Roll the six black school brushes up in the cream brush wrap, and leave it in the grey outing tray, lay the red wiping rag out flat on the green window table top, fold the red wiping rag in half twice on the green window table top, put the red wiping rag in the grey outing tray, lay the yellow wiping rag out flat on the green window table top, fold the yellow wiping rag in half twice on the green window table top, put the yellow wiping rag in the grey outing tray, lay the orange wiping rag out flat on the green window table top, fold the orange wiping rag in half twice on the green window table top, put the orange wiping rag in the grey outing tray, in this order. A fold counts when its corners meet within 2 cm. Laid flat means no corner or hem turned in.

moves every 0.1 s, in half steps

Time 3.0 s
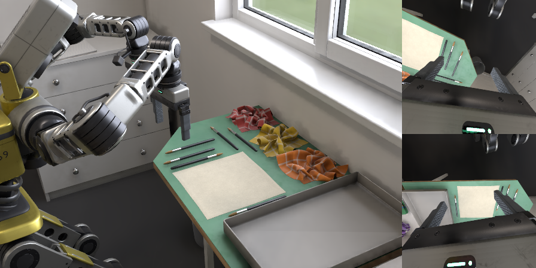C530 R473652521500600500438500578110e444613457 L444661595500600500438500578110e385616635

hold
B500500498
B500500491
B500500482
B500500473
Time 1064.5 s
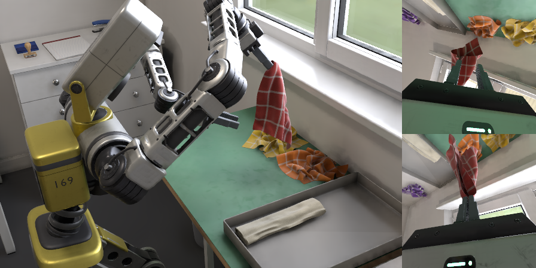C530 R539625559561579505492500600002e506605488 L517670560594535498499508600034e441627625

L505500491515498499500
L504500495509498499500
hold
hold
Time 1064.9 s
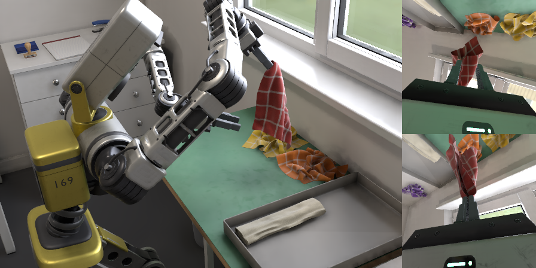C530 R539625559561579505492500600002e506605488 L518670559594534502497500600034e445626622

L500500500500500500500
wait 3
L508498503500500500497
L517496506e498494499
L524494510500500500496e496492499
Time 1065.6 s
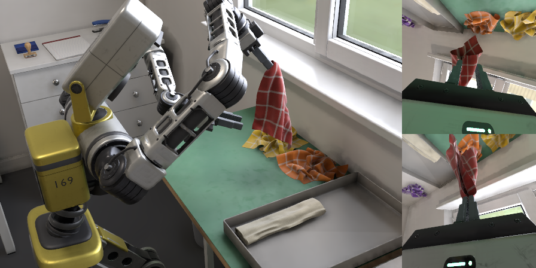C530 R539625559561579505492500600002e506605487 L520669560594534502497500600029e445626622

L527492509500500500495
L524494510
L523496508
L526502505
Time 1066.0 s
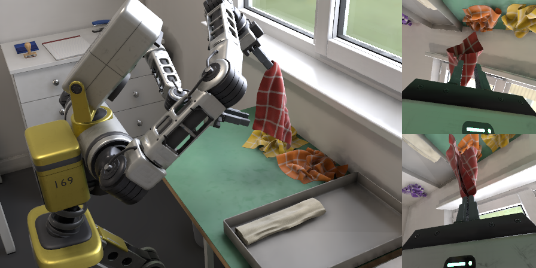C530 R539625559561579505492500600002e506605488 L525668562594534503497500600026e444625622

L530506500
L527506496
L519504494
L511502487
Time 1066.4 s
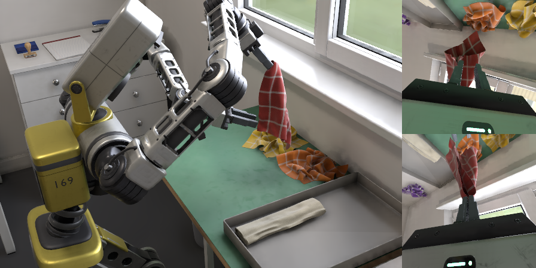C530 R539625559561579505492500600002e506605488 L530670561594534503497500600026e447627620

L506502483e514494484
L502502482
L501500484
L501500490
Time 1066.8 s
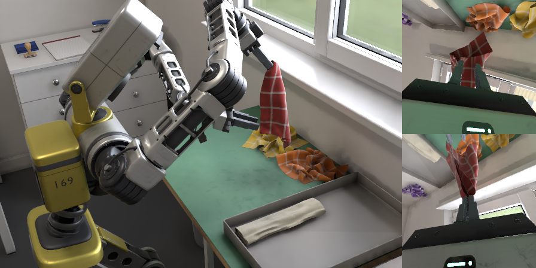C530 R539625559561579505492500600002e506605488 L531670557594534503497500600026e450626617

hold
hold
hold
hold
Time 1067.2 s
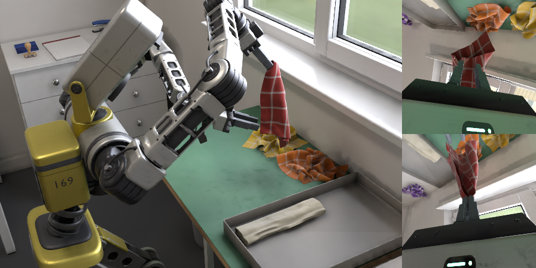C530 R539625559561579505492500600002e506605488 L531670557594534503497500600026e450626617

hold
hold
hold
hold
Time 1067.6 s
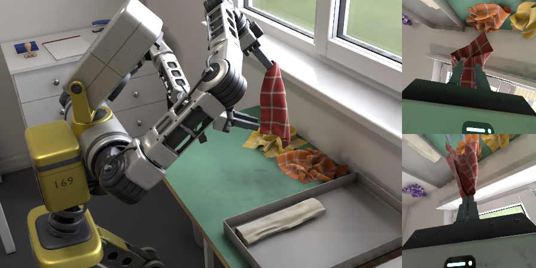C530 R539625559561579505492500600002e506605488 L531670557594534503497500600026e450626617

hold
hold
hold
hold
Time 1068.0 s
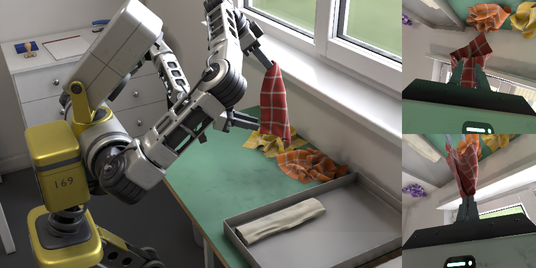C530 R539625559561579505492500600002e506605488 L531670557594534503497500600026e450626617

hold
hold
hold
hold
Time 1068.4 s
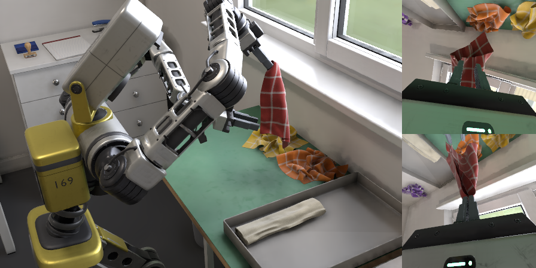C530 R539625559561579505492500600002e506605488 L531670557594534503497500600026e450626617

hold
hold
hold
hold
L501504498
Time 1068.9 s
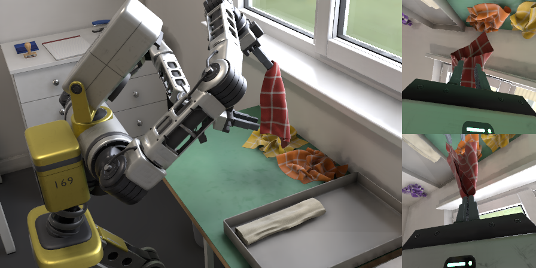C530 R539625559561579505492500600002e506605488 L531670557594534503497500600026e450626617

L499506497
L497510497
L497510497
L497510497
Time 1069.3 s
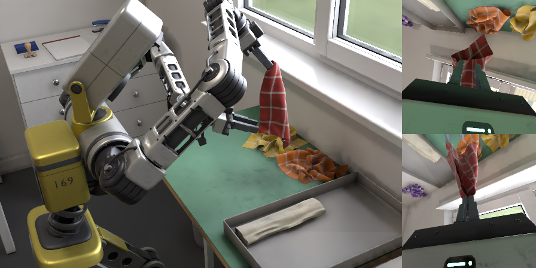C530 R539625559561579505492500600002e506605488 L531672556594534503497500600026e451627617

L497508497
hold
hold
hold
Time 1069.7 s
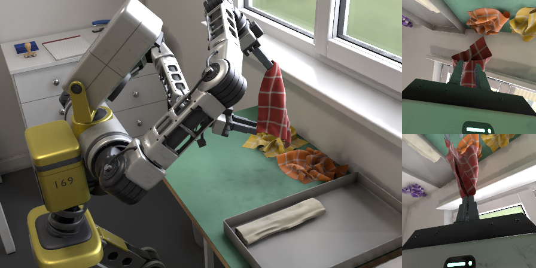C530 R539625559561579505492500600002e506605488 L530673556594534503497500600026e451628616

hold
hold
hold
hold
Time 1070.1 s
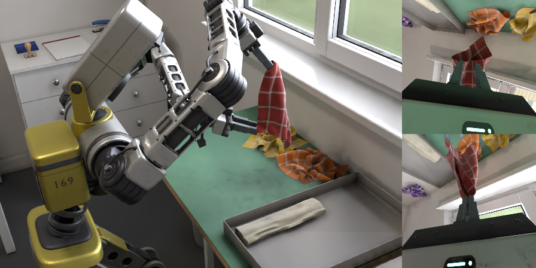C530 R539625559561579505492500600002e506605488 L530673556594534503497500600026e451628616

hold
hold
hold
L502502494
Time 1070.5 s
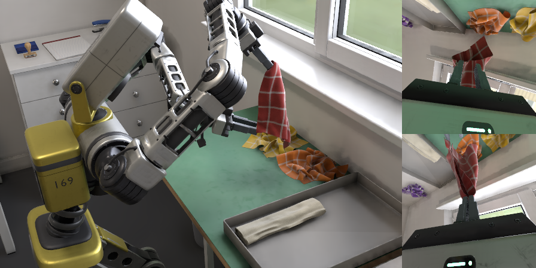C530 R539625559561579505492500600002e506605488 L530673556594534503497500600026e451628616

L503504491
L508506490
L512506496
L515506499
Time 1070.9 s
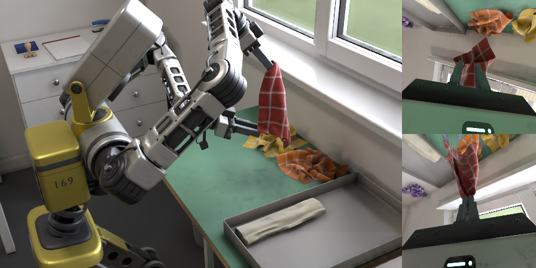C530 R539625559561579505492500600002e506605488 L532674554594534503497500600026e453629615

L517506499
L519504500
L518502502e504496495
L515496505
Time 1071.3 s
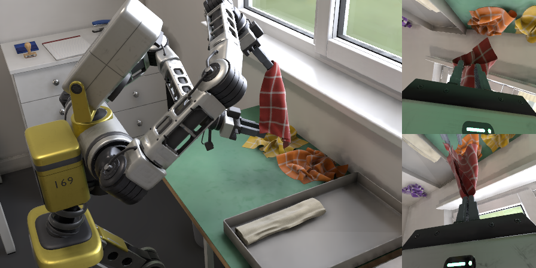C530 R539625559561579505492500600002e506605488 L536674555594534502497500600026e455630614

L509490503
L505492504
hold
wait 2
L503502499
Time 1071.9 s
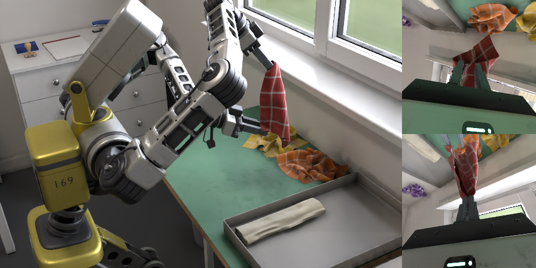C530 R539625559561579505492500600002e506605488 L537673555594534503497500600026e454629614

L506504500
L513506500
L516508501
L518506502
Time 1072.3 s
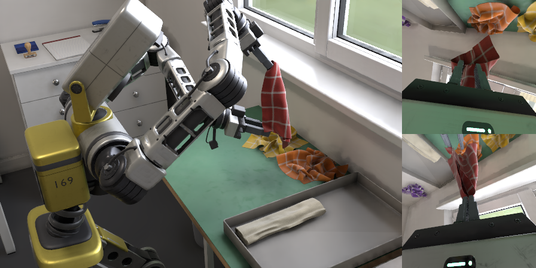C530 R539625559561579505492500600002e506605488 L540674555594534503497500600026e455630613

L518500502
L516494501
L515492501
hold
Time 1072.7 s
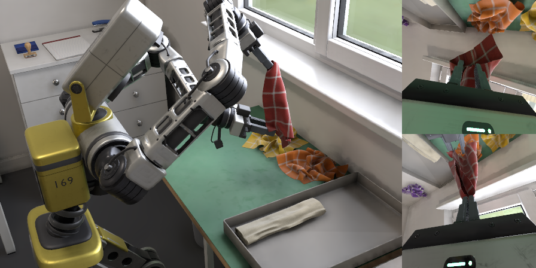C530 R539625559561579505492500600002e506605488 L543674556594534503497500600026e456630612

hold
hold
hold
hold
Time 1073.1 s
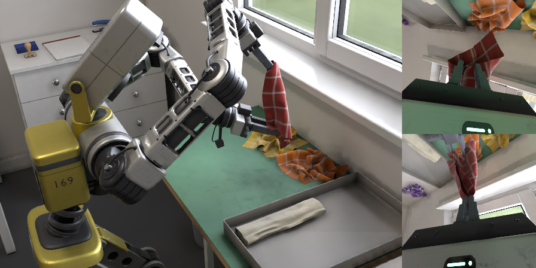C530 R539625559561579505492500600002e506605488 L543673556594534503497500600026e456630612

hold
hold
hold
hold
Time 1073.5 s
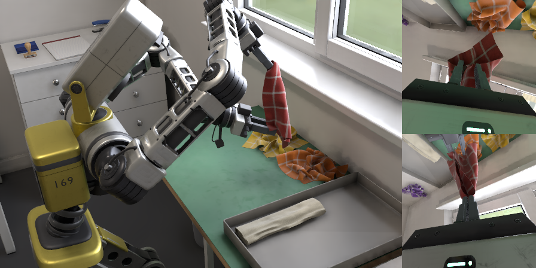C530 R539625559561579505492500600002e506605488 L543673556594534503497500600026e456630612

hold
L502496501
L502492501500500500487
L502492501
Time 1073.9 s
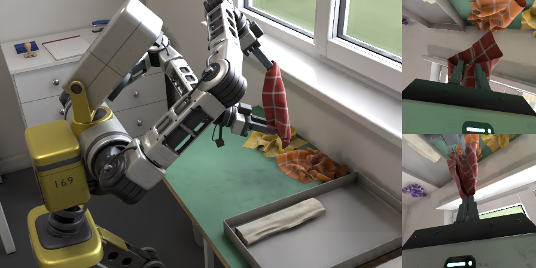C530 R539625559561579505492500600002e506605488 L544673556594534503497500600019e456630612

hold
hold
L500500500500500500487
hold
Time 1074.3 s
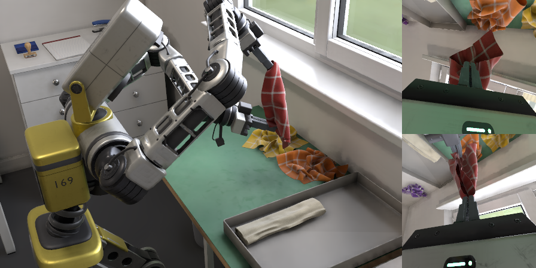C530 R539625559561579505492500600002e506605488 L544672556594534503497500600002e456630612

hold
hold
hold
hold
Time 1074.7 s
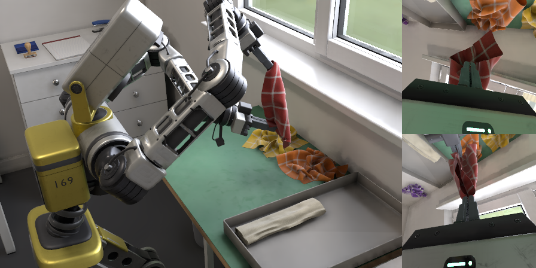C530 R539625559561579505492500600002e506605488 L544672556594534503497500600002e456630612

hold
hold
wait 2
R501500496 L490496511498502499500e485490514
R501500492 L480492523497504501500
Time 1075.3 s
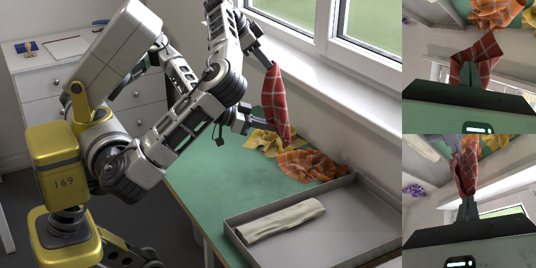C530 R539625559561579505492500600002e506605487 L543672557594534502498501600002e455629613

R499498491 L475488530497506501500
R499498491499500502500 L475488530497506503500
R501500492499498502500 L476486528499506504500
R500500494499498502500 L476486526502506505500
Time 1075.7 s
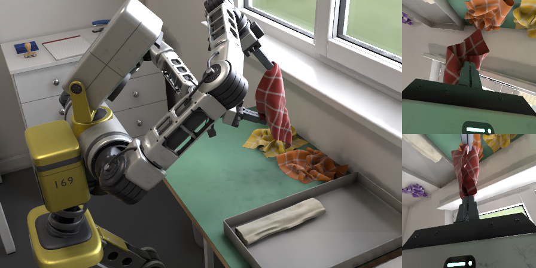C530 R539625557561579506491500600002e506605485 L538669563593536497502502600002e447627620

R498500493499498502500 L476486526505506504500
R498500493499498504500 L476486528505506504500e460476518
R501500492 L478484526506506506500
R501500492501498503500 L479482525508506507500
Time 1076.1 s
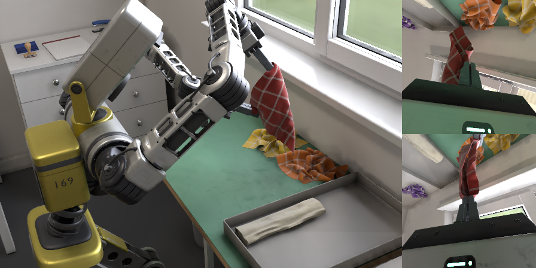C530 R539625555559580506490500599002e507605484 L532666568592539495507499600002e438622624

R498502493501496504500 L480482527510504508500
R498504493498494506500 L480480527512504508500
R498506493498494506500 L478476526514506509500
R498508493500494506500 L478474526517508512500
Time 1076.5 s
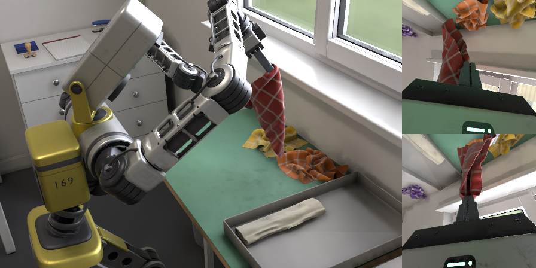C530 R539626554556582508486500599002e508606482 L528662574589545495511491599002e430616626

R496510492499492508500 L478472526520510515500
R497512490499492510500 L481470525521510518500
R499512491499492510500 L481470525521510518500
R498514493497490509500 L483472524521510518500e472470488
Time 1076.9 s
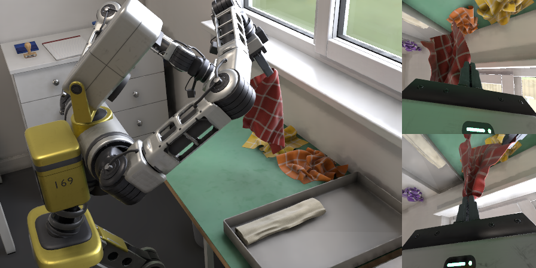C530 R538628552550586510480500598002e510608479 L524655579583556496520478596002e421605622

R498516495497490509500 L483476524521512520500e480484495
R498516495499492510500 L484482522522514522500e487488495
R499516496499492510500 L488486517523516520500e494492494
R497516497497492509500 L489492513521516520500
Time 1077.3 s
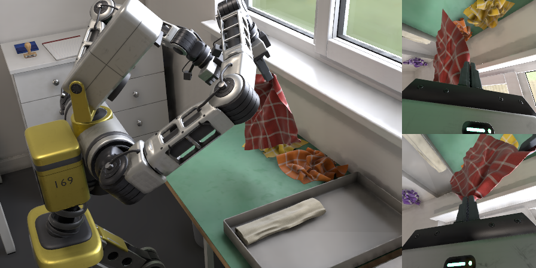C530 R538631551543590512474500596002e512610477 L520651584573568498533467589002e418602621

R498516499497492509500 L491496514518514521500
R498516499497492509500 L492500512518514521500
R499518497497492509500 L492502512518516521500
R499518497497494509500 L494500513520516522500
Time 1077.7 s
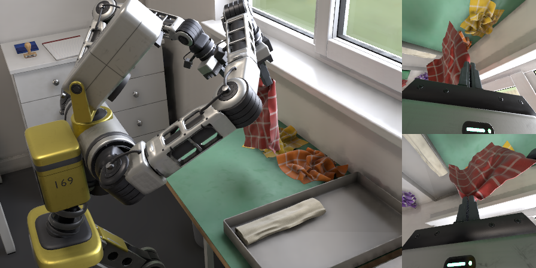C530 R537635551536593512468500595002e513612477 L518651587562578500547462580002e421603620

R498518499497494509500 L494500513520514522500
R498520499497492509500 L494500511520514522500
R498522499497492509500 L494500511519516524500e524492481
R499522497497494509500 L495500509517516525500e526492479
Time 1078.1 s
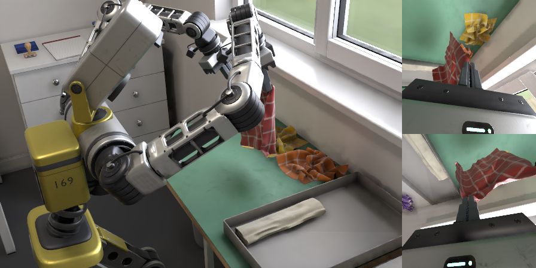C530 R537639550529595511463500593002e515614478 L517651589548587506562461568002e425602617

R499524497497494509500 L495500509514516526500e530496481
R498524499497492509500 L496500507514518528500e532500481
R497526501495492509500 L498500506510520527500e534502480
R500526500495494509500 L499500504507520528500
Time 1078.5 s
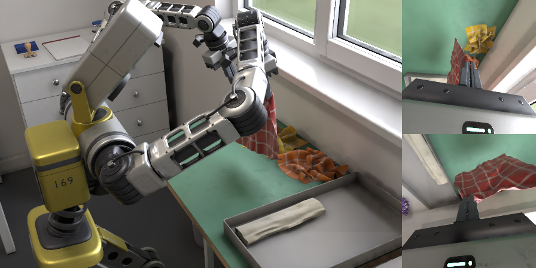C530 R536645550522597510459500591002e516617478 L516650591531595509578469555002e432601613

R500526500497494509500 L499500504506520527500
R500526500497494509500 L499500502502518526500
R500516500 L499502502499512516500
hold
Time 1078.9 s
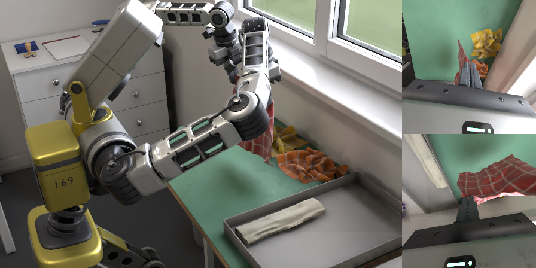C530 R537649550515598508455500590002e517620478 L516651591515599507588483544002e439603610

hold
hold
R500500500
hold
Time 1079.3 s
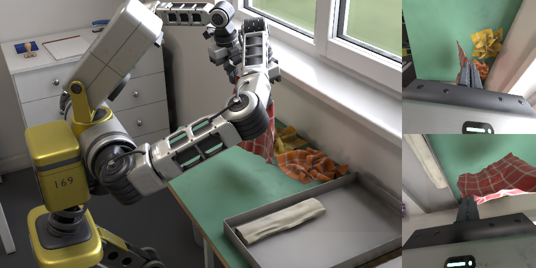C530 R536649550516598508455500590002e517620478 L516651591515599507588483544002e439604610

hold
hold
hold
hold
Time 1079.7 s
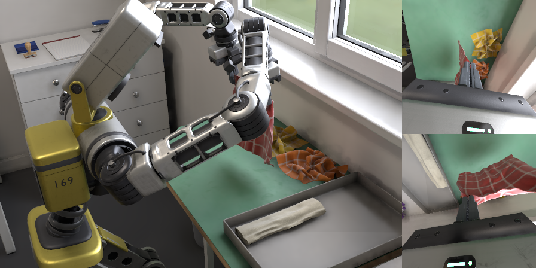C530 R536649550516598508455500590002e517620478 L516651591516599507588483544002e439604610

hold
hold
R519526506 L518524510
R537550515 L535548522
